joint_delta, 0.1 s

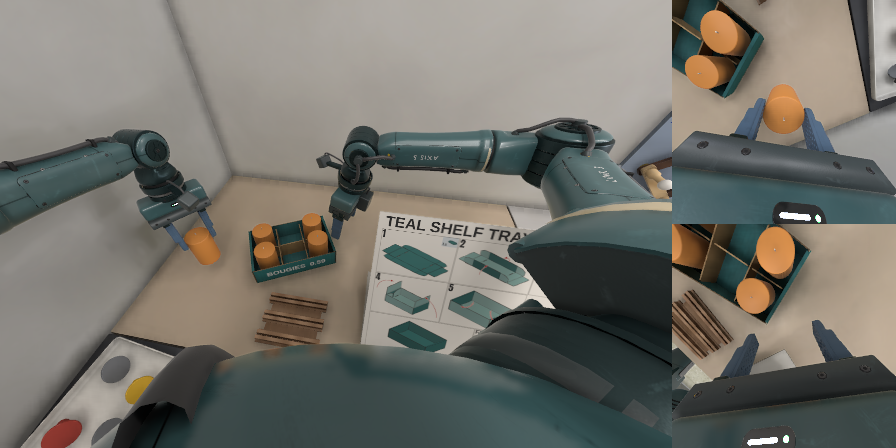R joints 75 57 -86 107 -102 76 15, 459 -247 981, 11 9 -99, 58 -82 -1, 76. L joints 89 12 -102 58 102 -83 57, 556 73 997, -11 -3 -99, -22 97 0, 51. Torso joints 490. Base. Head -28 47. Camera 100 -37 1418, 61 -32 -73, -46 -89 0

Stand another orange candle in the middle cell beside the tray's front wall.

R482609510541515467427500 L521455514516512489622492 T499 B500500500
